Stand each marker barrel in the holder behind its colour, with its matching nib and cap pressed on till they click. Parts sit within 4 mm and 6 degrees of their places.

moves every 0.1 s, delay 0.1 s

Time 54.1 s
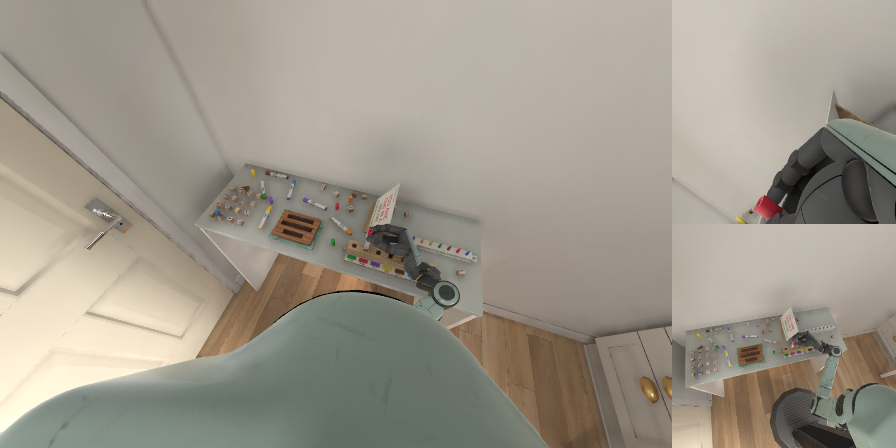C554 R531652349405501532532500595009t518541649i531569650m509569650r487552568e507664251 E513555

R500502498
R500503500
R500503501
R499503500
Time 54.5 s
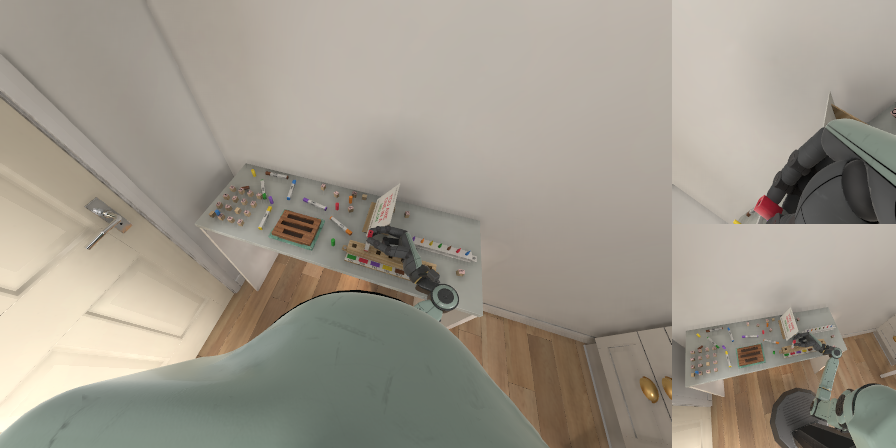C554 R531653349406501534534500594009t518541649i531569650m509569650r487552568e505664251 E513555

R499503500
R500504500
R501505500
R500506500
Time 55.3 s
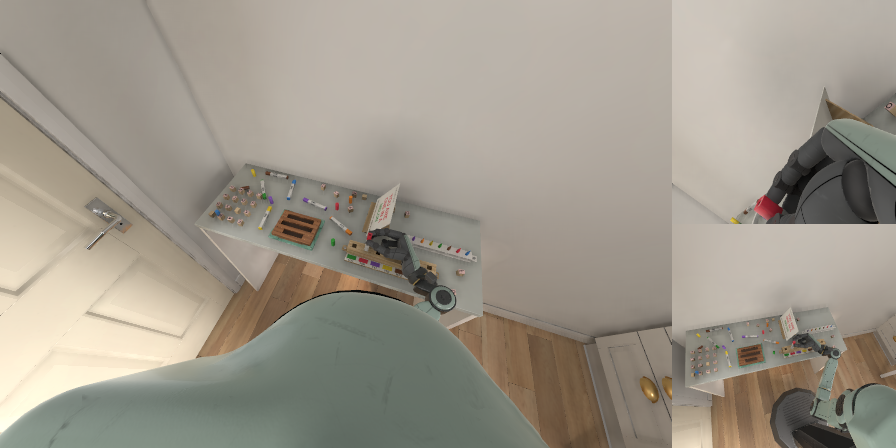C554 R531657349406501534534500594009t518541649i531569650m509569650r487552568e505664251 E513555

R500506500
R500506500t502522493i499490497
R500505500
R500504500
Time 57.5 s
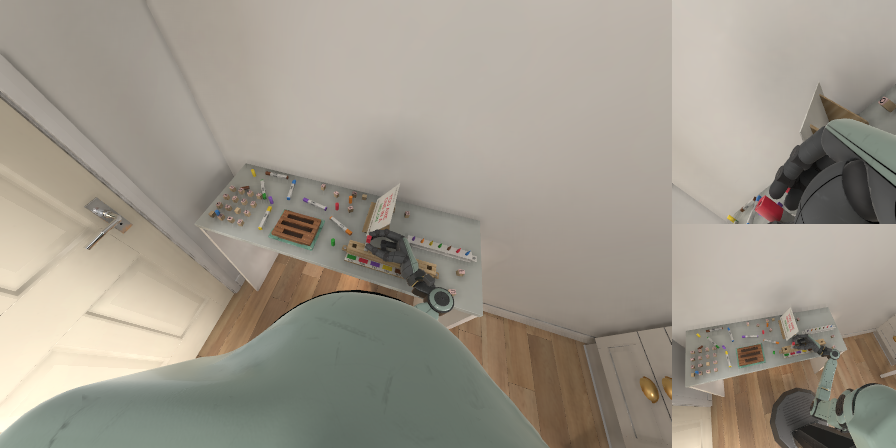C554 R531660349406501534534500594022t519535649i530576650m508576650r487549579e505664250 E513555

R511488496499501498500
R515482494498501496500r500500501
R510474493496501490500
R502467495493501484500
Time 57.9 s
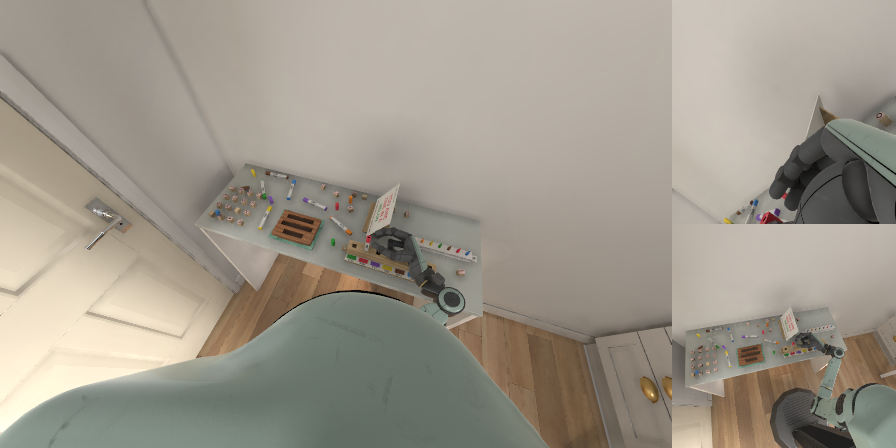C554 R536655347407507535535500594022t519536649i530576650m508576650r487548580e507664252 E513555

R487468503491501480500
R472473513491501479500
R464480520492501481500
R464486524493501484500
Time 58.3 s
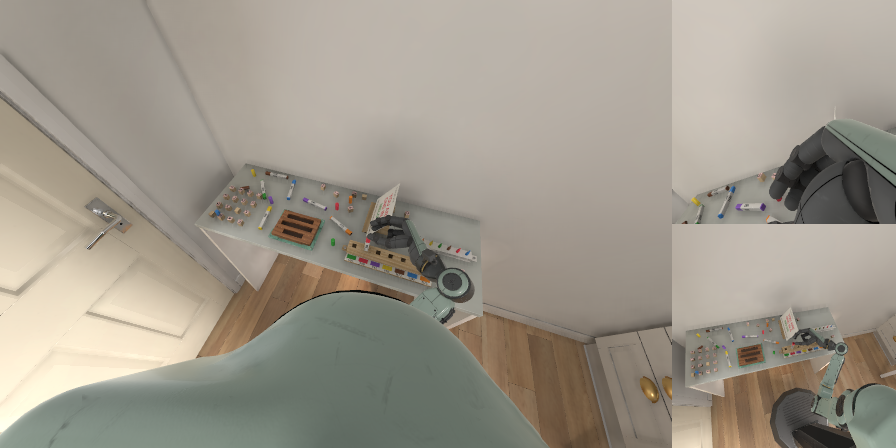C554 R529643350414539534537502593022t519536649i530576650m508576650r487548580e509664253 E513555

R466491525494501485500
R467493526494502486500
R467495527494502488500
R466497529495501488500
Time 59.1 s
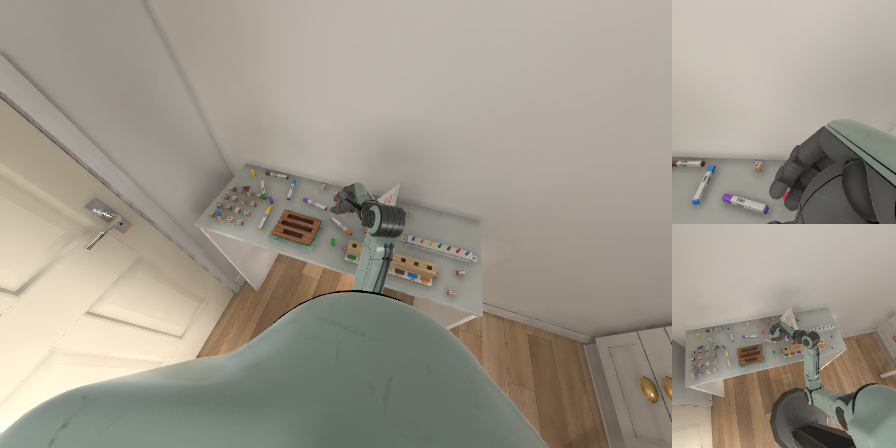C554 R500641373439575526542503591022t519536649i530576650m508576650r487549580e510662270 E513555

R465506536494501486500
R463509539493501485500
R462512540493502484500
R464516540494502484500
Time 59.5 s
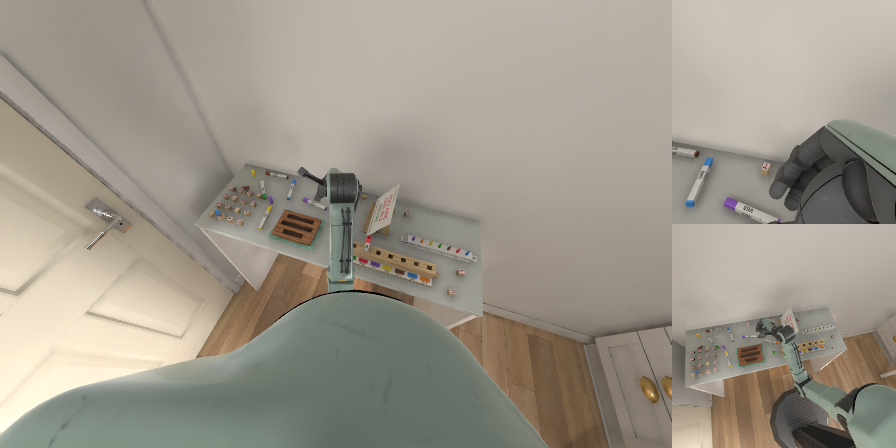C554 R485644390457589518544503590022t519536649i530576650m508576650r487549580e503657288 E513555

R468520539494501484500
R473524536493501484500
R478529532493502484500
R483536527494502484500
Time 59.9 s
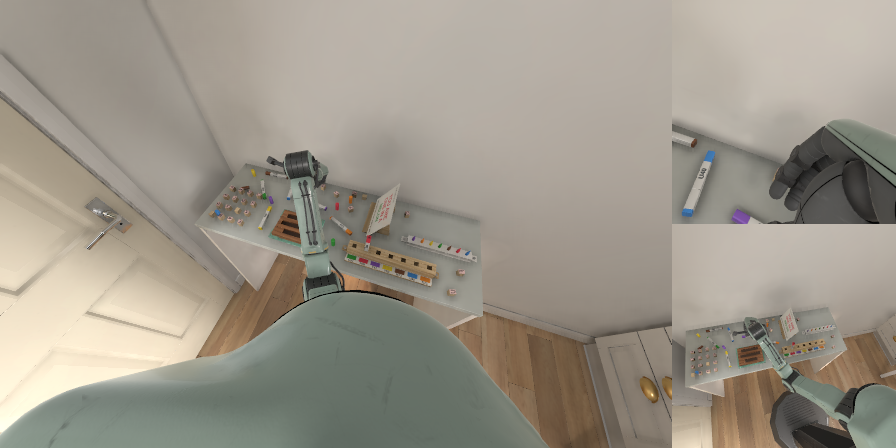C554 R473654406480598508547502588022t519536649i530576650m508576650r487549580e492649302 E513555

R489539519495501485500
R495535510496501490500
R499526504498501494500
R502513501
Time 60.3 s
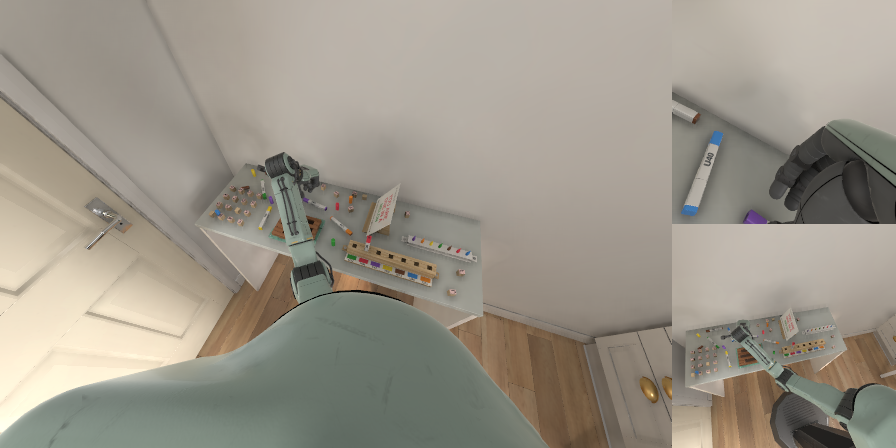C554 R470669412499600500549501587022t519536649i530576650m508576650r487549580e484644308 E513555

hold
R501501500
hold
R500503500500499500500
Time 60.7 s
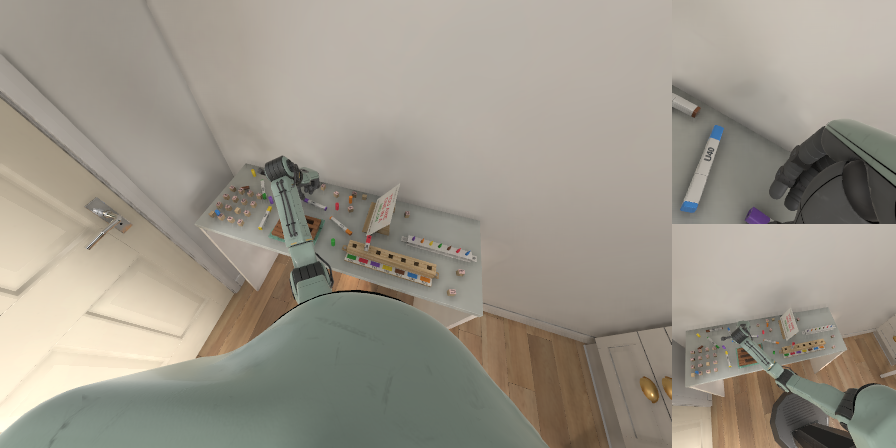C554 R470671413500600500549500587022t519536649i530576650m508576650r487549580e484644307 E513555

R501507501
R502512502499499500500
R501515501
R500515500
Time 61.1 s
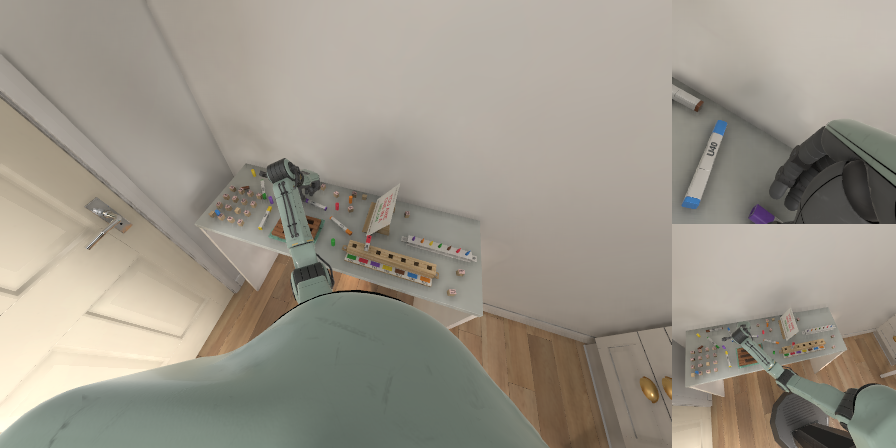C554 R470675413500600499547501588022t519536649i530576650m508576650r487549580e484644307 E513555

R500514500
R500511500
R500509499
R500506500
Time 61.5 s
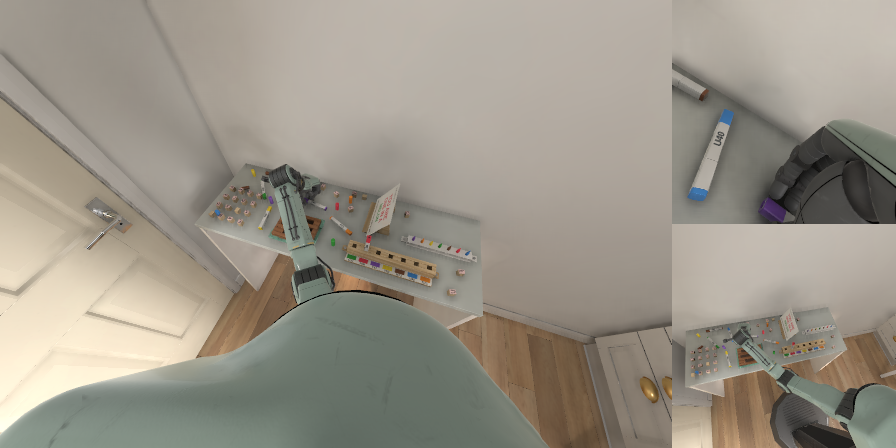C554 R470681413500600499547501588022t519536649i530576650m508576650r487549580e485645306 E513555

Rt500501500
Rt501504500i500496500m500496500
Rt501505500
Ri500495500m500495500
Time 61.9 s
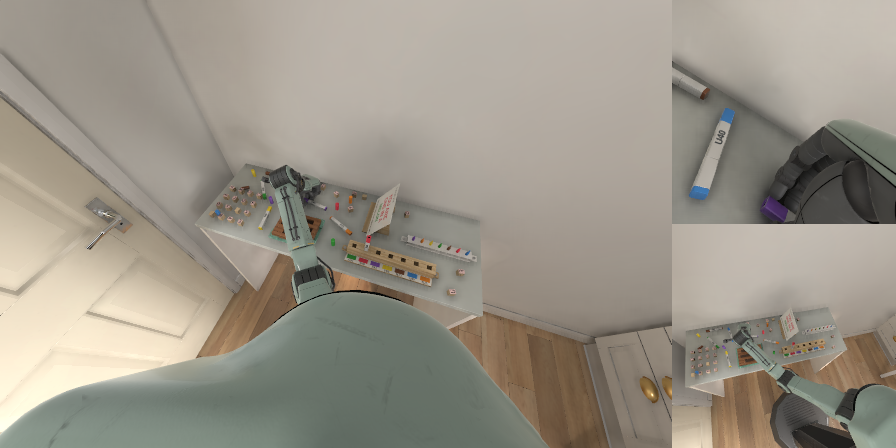C554 R470681413500600499547501588019t519536649i530574650m508574650r487549580e485645306 E513555

Rt501506500i500495500m500495500
Rt501506500i500495500m500495500
Rt501507499i500495500m500495500
Rt501505499i500499500m500499500
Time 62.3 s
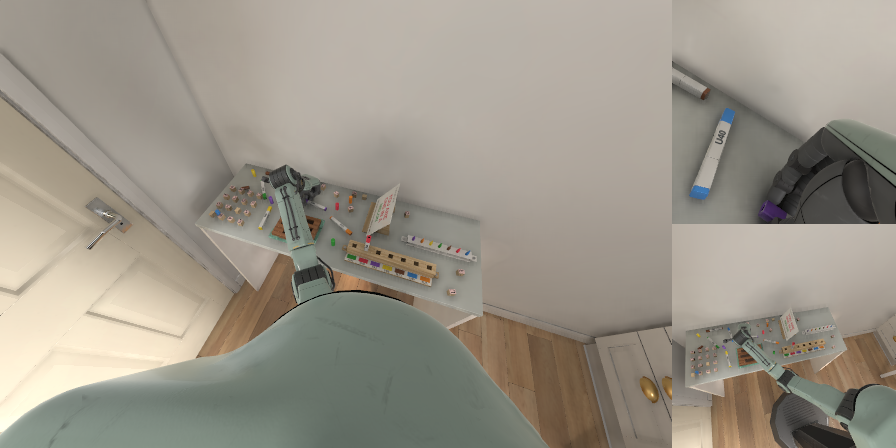C554 R470681413500600499547501588012t519538650i531569650m508569650r487549580e485645306 E513555

Rt502513496i499497498m500497498r500500499
Rt502522493i498492497m500493496r500500496
Rt503529489i498488495m499488494
Rt503527490r500500496
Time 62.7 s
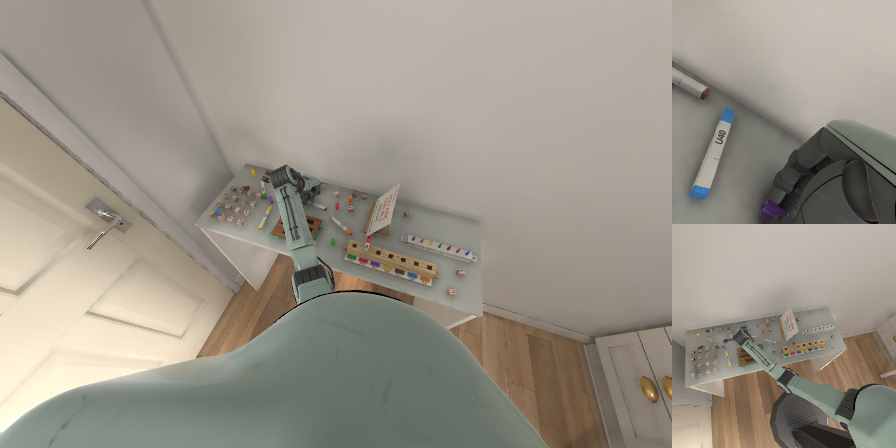C554 R470681413500600499547501588009t519540649i530568650m508569650r487549577e485645306 E513555

Ri498487495r500500497
Rr500500497
Rr500500497
R501502500t503526491i497488495r500501497
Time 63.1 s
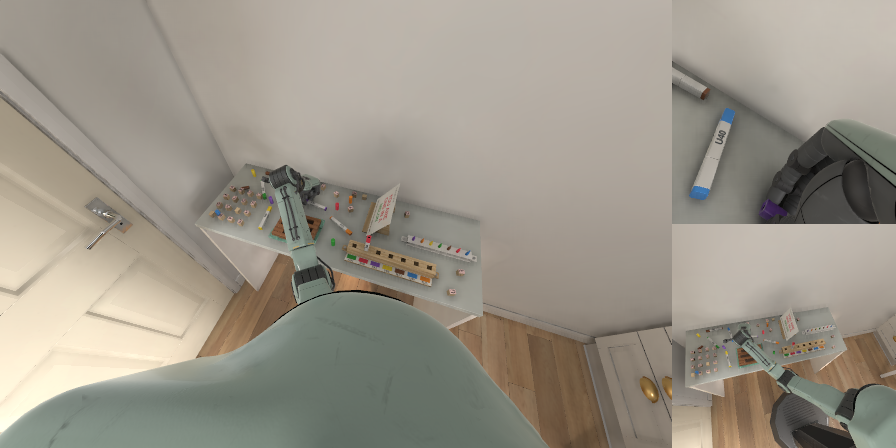C554 R470681413500600499547501588009t519541649i531568650m508569650r487549573e485645306 E513555

R501492500t503524492i498489496m500489495r500501497
R501477500t503523492r500501497
R503459497t503522493m499490495r500501497
R507449493i498490496
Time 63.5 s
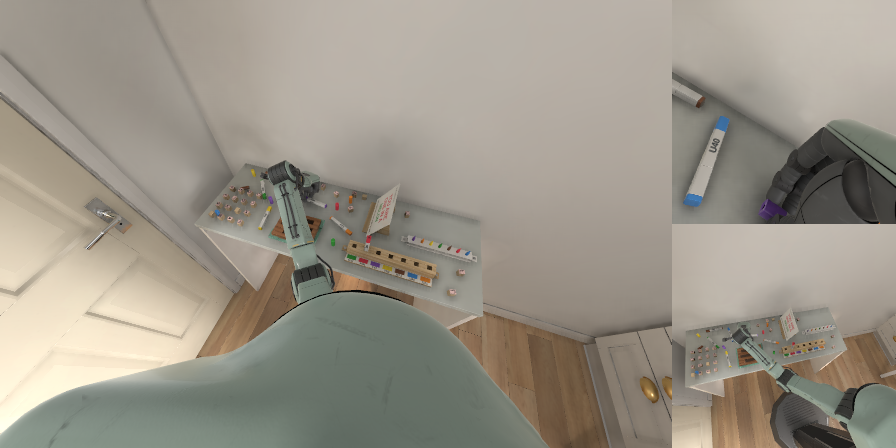C554 R470674413500600499547501588009t519541649i531568650m509569650r487550569e485645306 E513555

R516449485t502521493r500502499
R525454478
R532463470
R536469466
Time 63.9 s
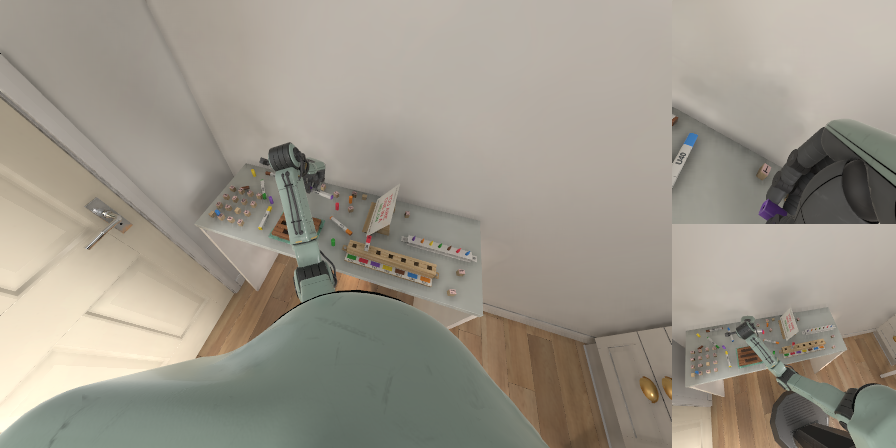C554 R478653405500600500547500588009t519540649i531568650m508568650r487552568e486644308 E513555

R539476463500500501500
R541481462501500503500
R542486461502499508500
R543489461504499513500
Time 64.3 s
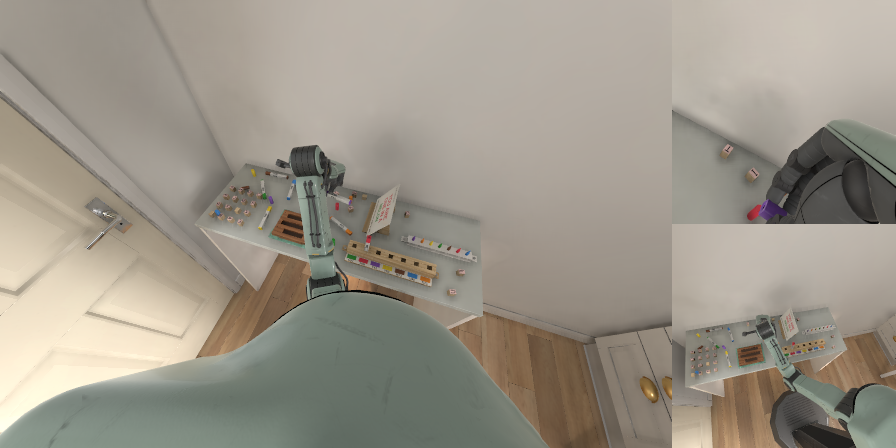C554 R495643389496600503547499588009t519540649i531568650m508568650r487552568e494649302 E513555

R540492464505499515500
R535495469505498515500
R532497471505498515500
R530498473506499515500
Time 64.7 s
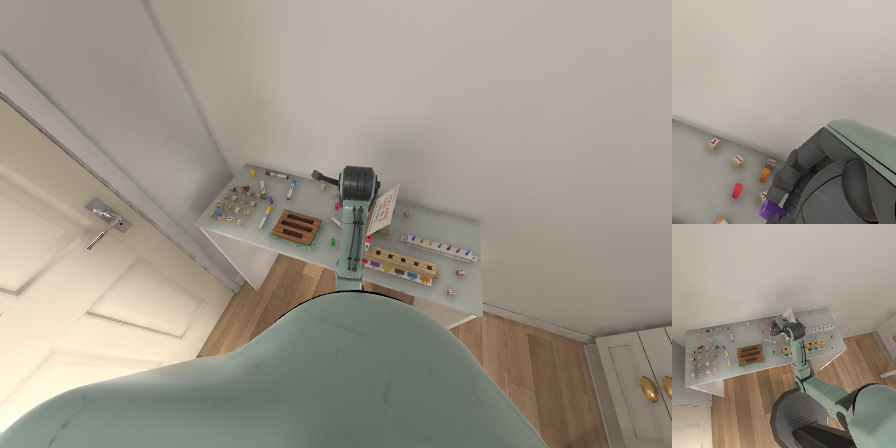C554 R510640375474596511545502590009t519540649i531568650m508568650r487552568e507655292 E513555

R528499475506499515500
R527500476506498516500
R526501477506498516500
R525502478507499517500
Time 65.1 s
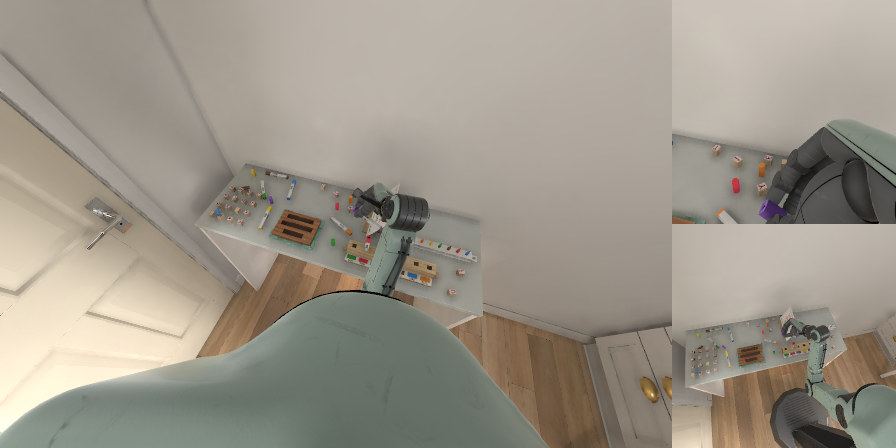C554 R521639364452585519542503591009t519540649i531568650m508568650r487552568e516659279 E513555

R524504479507499518500
R524505479508498519500
R523506479509498521500
R523508479510498523500
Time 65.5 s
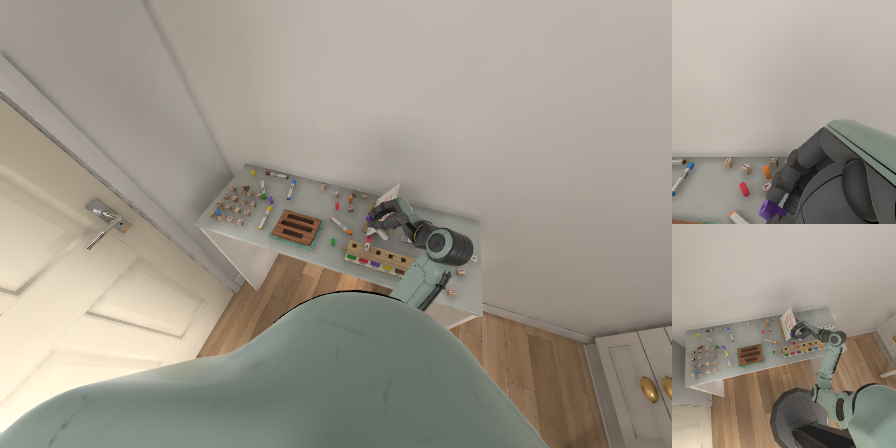C554 R531640355430566527539503592009t519540649i531568650m508568650r487552568e518662266 E513555

R521510481510498525500
R518512484511497525500
R514515488511497525500
R509518492510498525500
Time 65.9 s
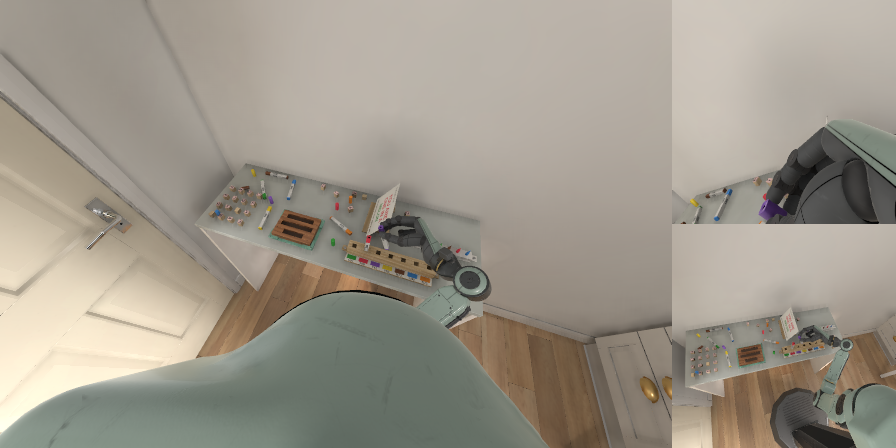C554 R539643347410530532534501594009t519540649i531568650m508568650r487552568e516663257 E513555

R505519496508498521500
R502520499506499514500
R500515500503500507500
R499507500
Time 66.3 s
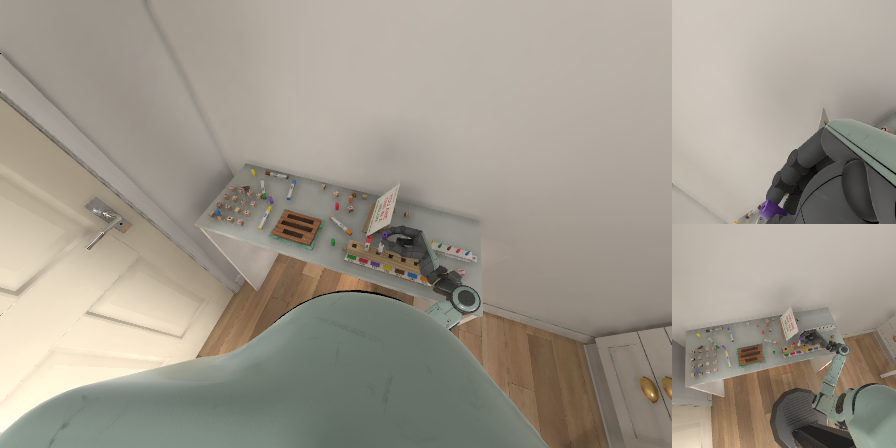C554 R541650345405501532532500595009t519540649i531568650m508568650r487552568e513664255 E513555

hold
hold
hold
R500500500499500500500
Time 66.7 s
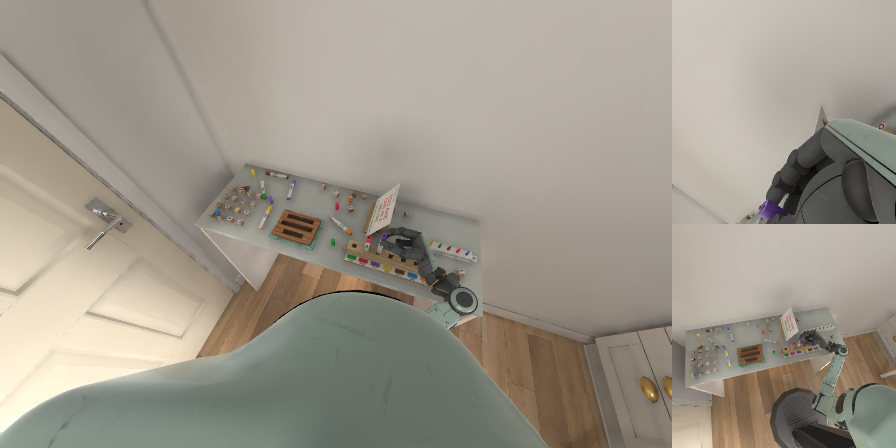C554 R541650345405500532532500595009t519540649i531568650m508568650r487552568e512664254 E513555

R501500500498501501500
R501501500498501501500
R500502500
R499502500
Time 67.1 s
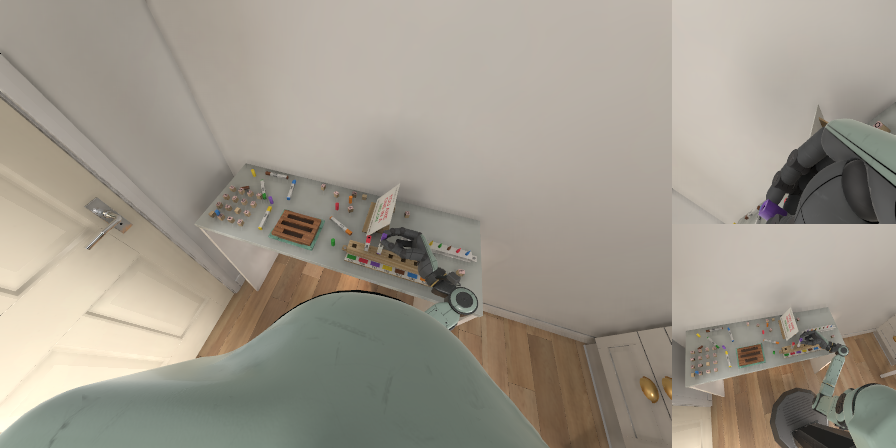C554 R541651346406500533533502594009t519540649i531568650m508568650r487552568e512664254 E513555

R499503500
R500503500
R500503500t503520493
R500504500
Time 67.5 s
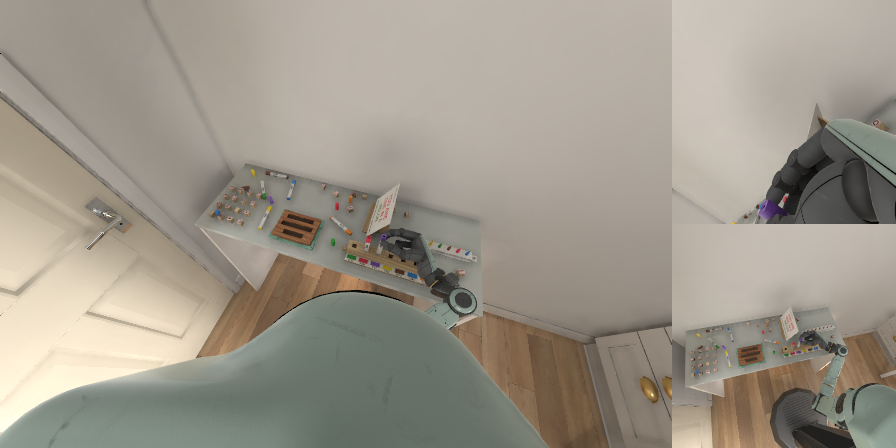C554 R541652346406500533533502594009t519540649i531568650m508568650r487552568e512664254 E513555

R500505500
R500506500
R500506500
R500505500
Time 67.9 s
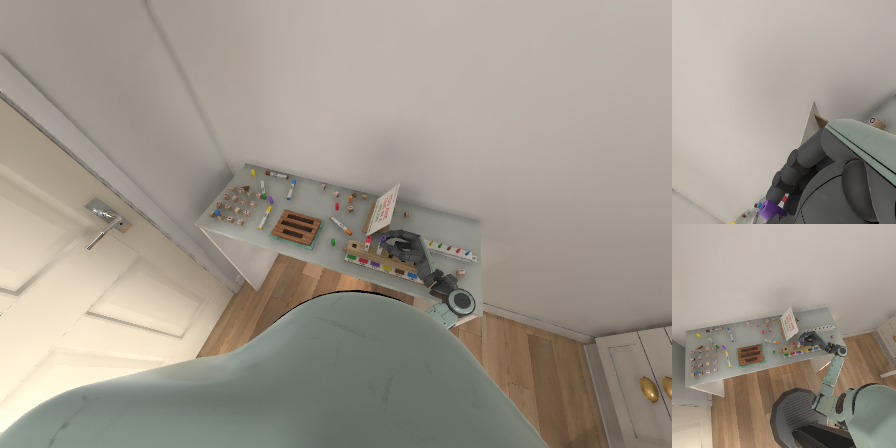C554 R541654346406500533533502594009t519540649i531568650m508568650r487552568e512664254 E513555

R500505500
R500506500
R500506500
R500506500
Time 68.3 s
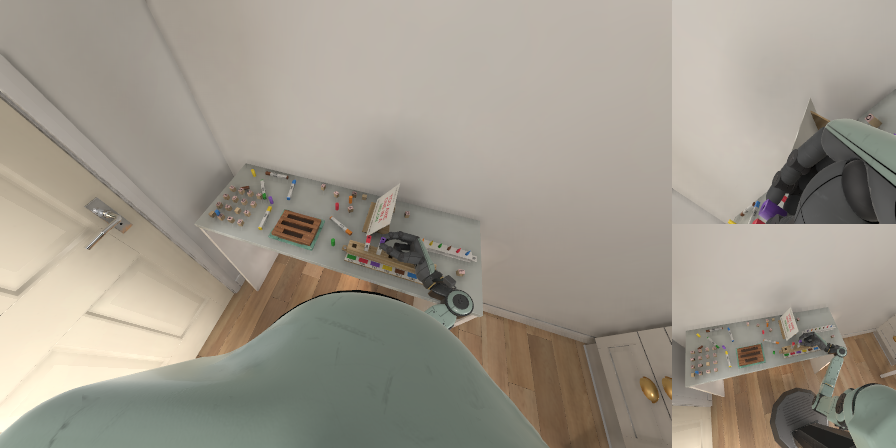C554 R541657346406500533533502594009t519540649i531568650m508568650r487552568e511664254 E513555

R500505500
R500505500
hold
hold
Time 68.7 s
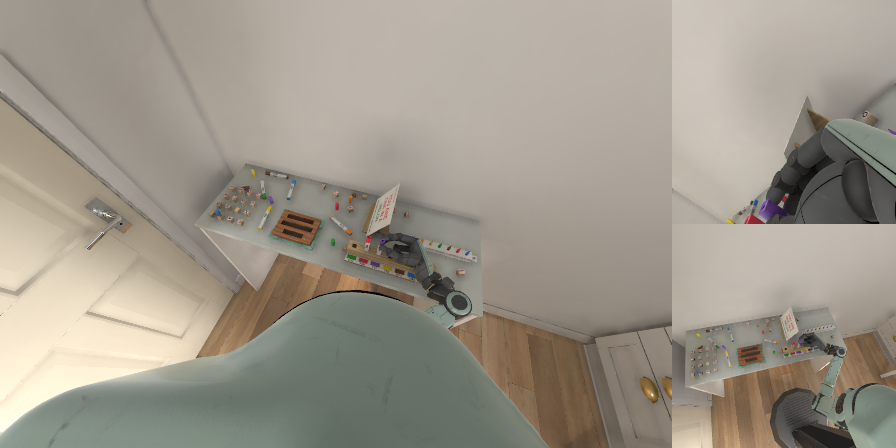C554 R541659346406500533533502594009t519540649i531568650m508568650r487552568e511664254 E513555

hold
Rt501510497i499495498m500495498
Rt501500500i500499500m500499500
Rt500499500i500501500m500501500
Ri500501500
Ri500501500m500501500
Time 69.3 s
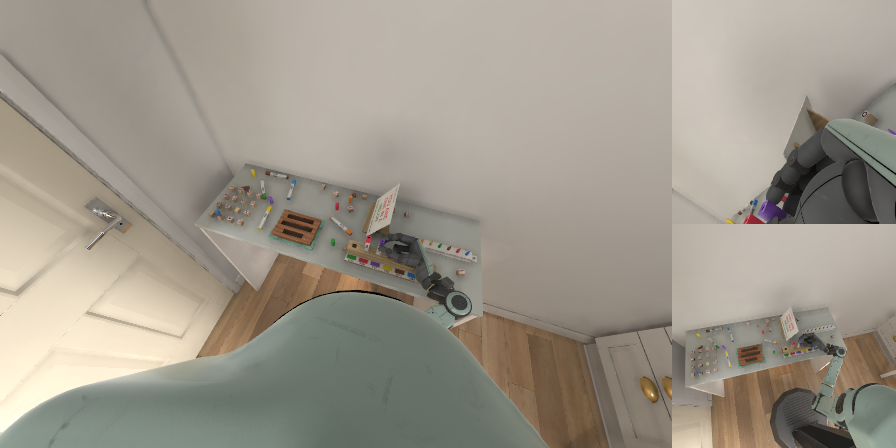C554 R541659346406500533533502594013t519538649i531569650m508569650r487552568e511664254 E513555

Rt500500499i500501500m500501500
Rt500496500i500506500m500506500r500500501
Rt500496500i500507500m500506500r500498505
Rt500498500i500505500r500497508
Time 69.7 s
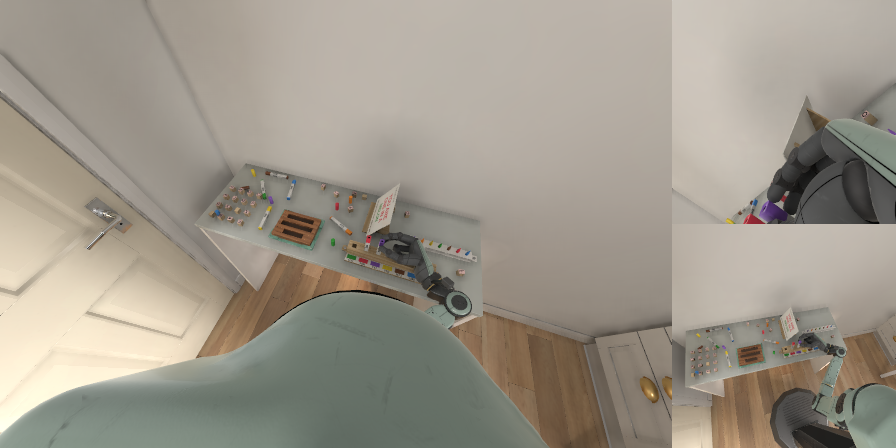C554 R541659346406500533533502594019t519536649i531573650m508573650r487552568e511664254 E513555

Rt501501500r500497508
Rr500499506
hold
R502498499r500500502
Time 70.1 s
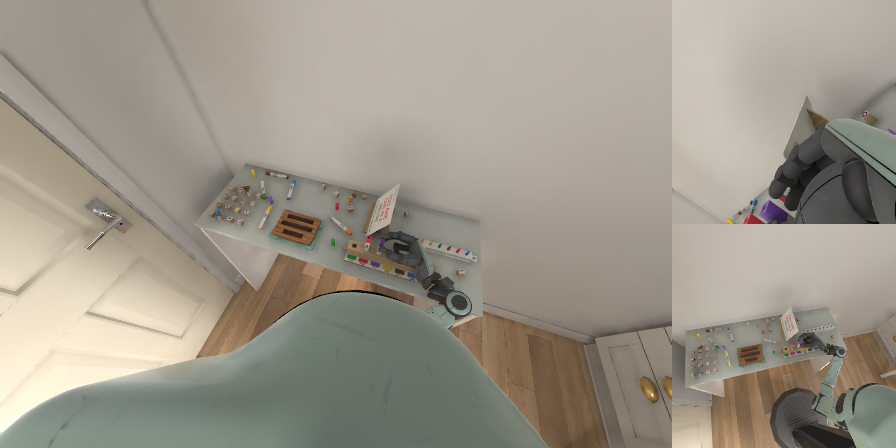C554 R541659346406500533533502594022t519536649i531576650m508576650r487549578e511664254 E513555

R505495498
R508489497
R510481497
R508469497
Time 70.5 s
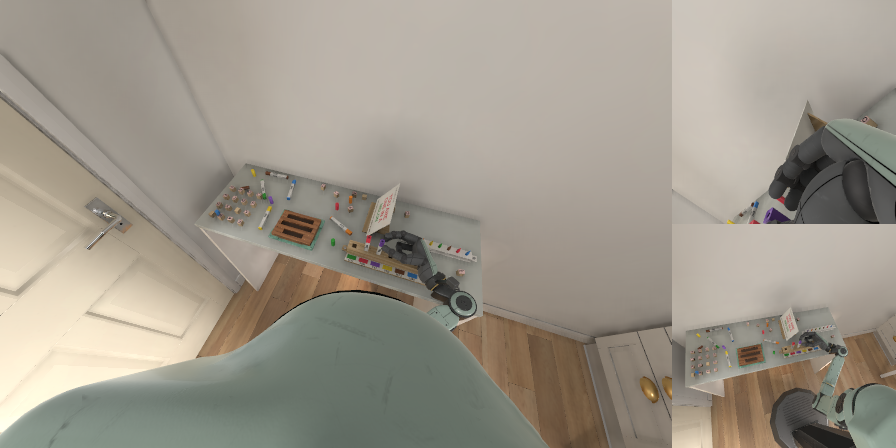C554 R544656344406500533533502594021t520536649i531576650m508576650r487548579e513664254 E513555

R504456499
R501453500
R499461500
R500475500
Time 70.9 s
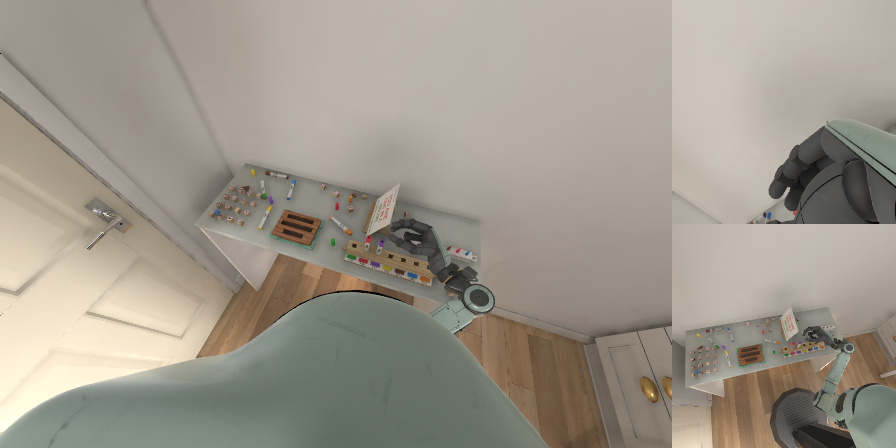C554 R545638344406501533533502594021t520536649i531576650m508576650r487548579e516663256 E513555

R500489500
hold
hold
hold
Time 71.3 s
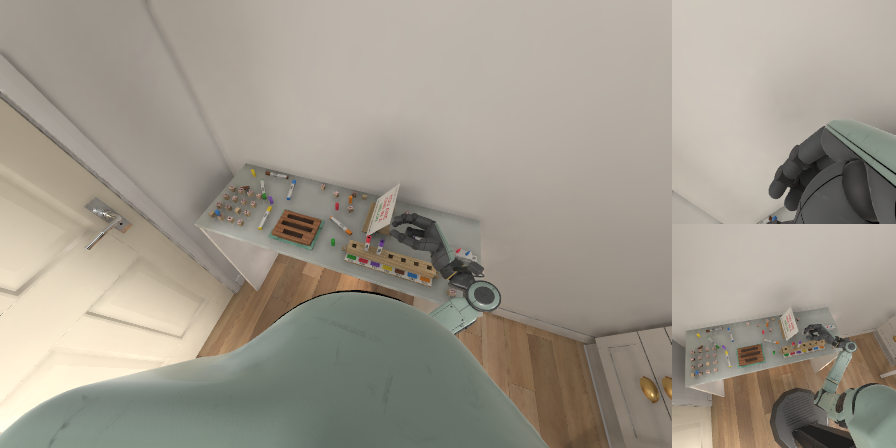C554 R545633344406500533533502594021t520536649i531576650m508576650r487548579e518663257 E513555

hold
B500500503
B501500510
B502500520
B503500530
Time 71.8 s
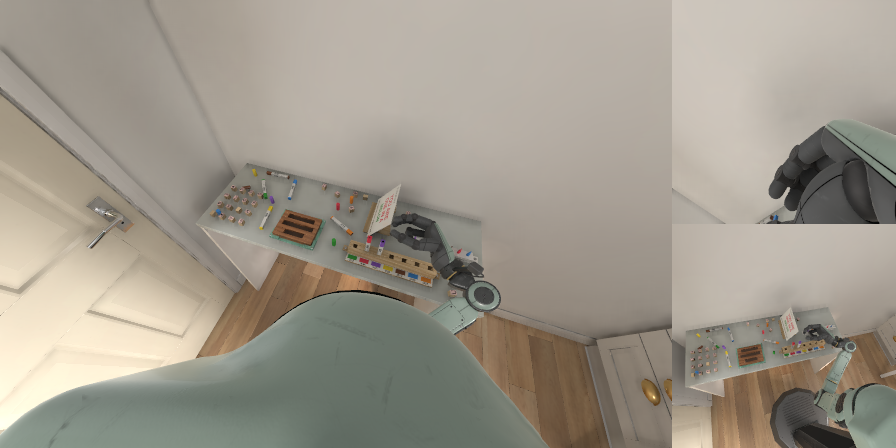C554 R545633344406500533533502594021t520536649i531576650m508576650r487548579e517663257 E513555

R499500501 B504500539
B506500547
B506500554
B506500559
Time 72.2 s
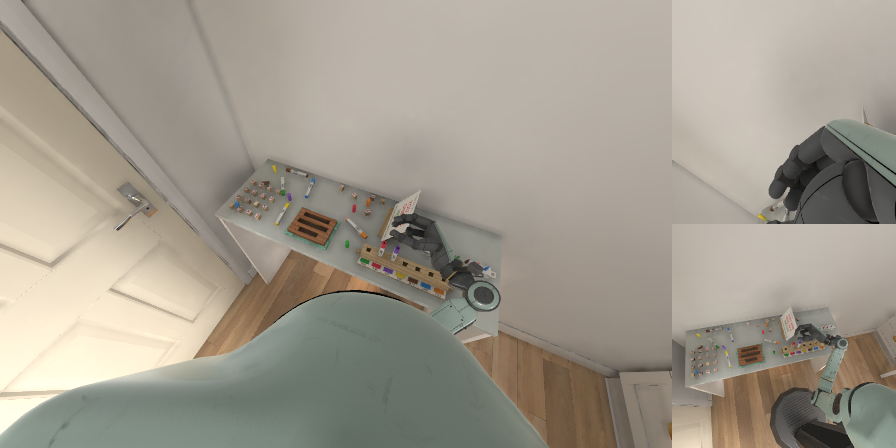C554 R545633344406500533533502594021t520536649i531576650m508576650r487548579e517663257 E513555

R499500500 B507500562
R499500500 B507500563
B507500563
B506500561
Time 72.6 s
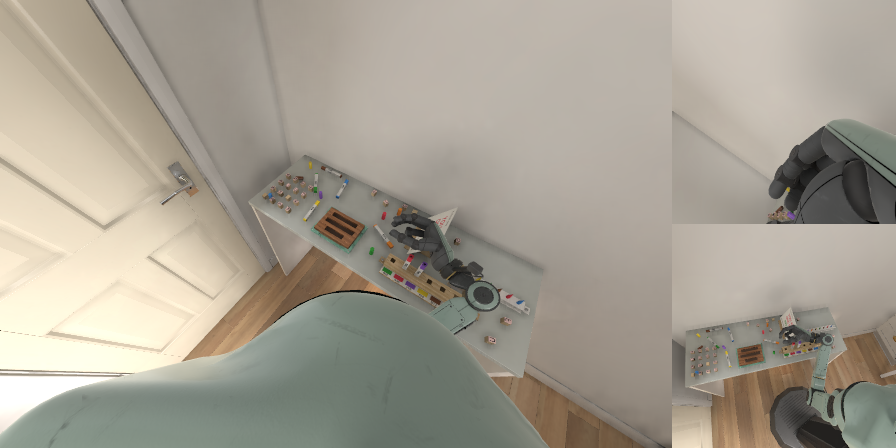C554 R545633344406500533533502594021t520536649i531576650m508576650r487548579e517663257 E513555

B506500557
B506500551
B505500543
B504500535
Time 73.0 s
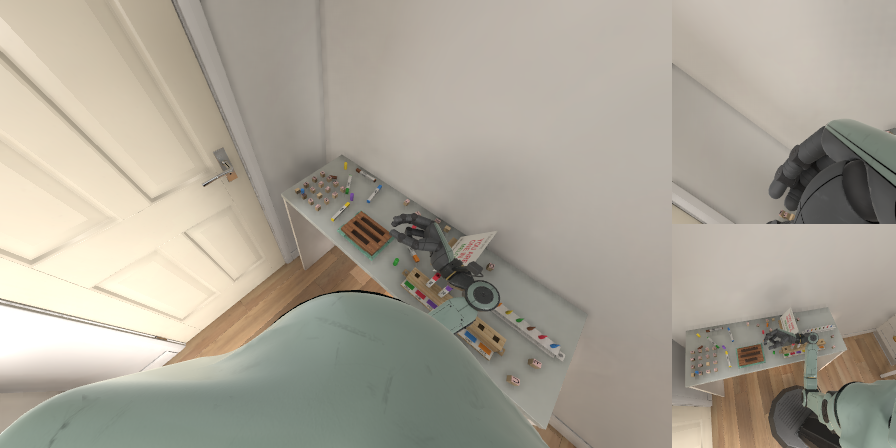C554 R545633344406500533533502594021t520536649i531576650m508576650r487548579e517663257 E513555

R501500499 B503500526
B502500516
R501500499
hold
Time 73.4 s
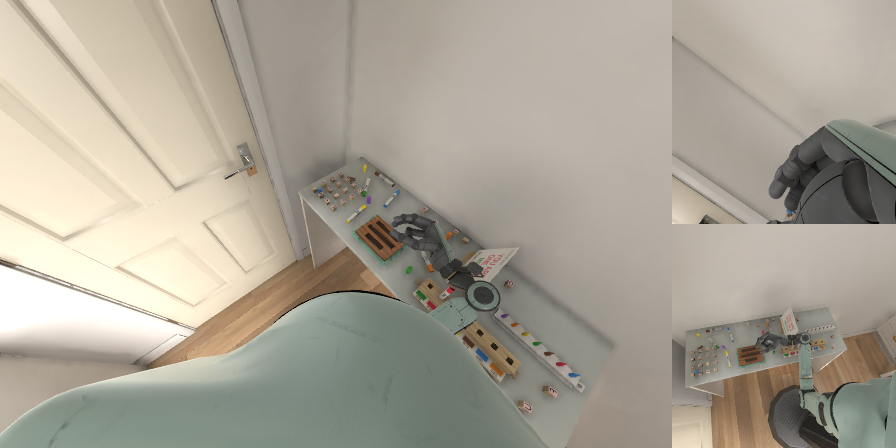C554 R545633344406500533533502594021t520536649i531576650m508576650r487548579e517663257 E513555

hold
hold
hold
E497500
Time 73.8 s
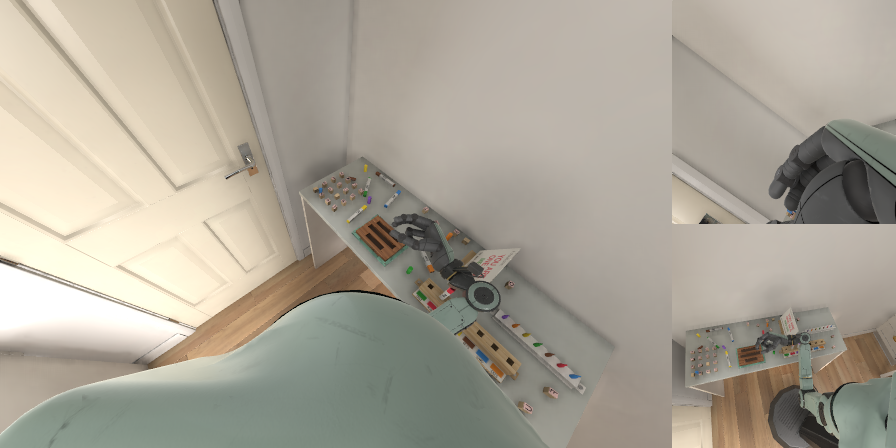C554 R545633344406500533533502594021t520536649i531576650m508576650r487548579e517663257 E513555

E480503
E450507
E416512
E389516
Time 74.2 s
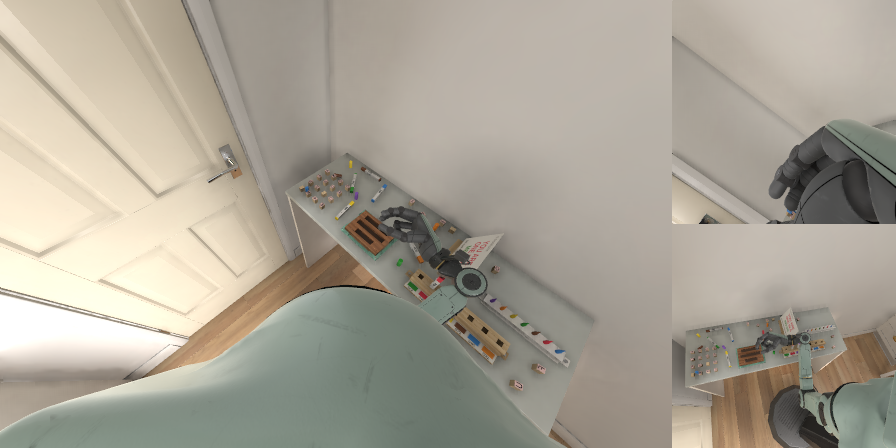C555 R532633349402500522522502598021t520536649i531576650m508576650r487548579e515663259 E507556

E376518
E379518
E399515
E433510
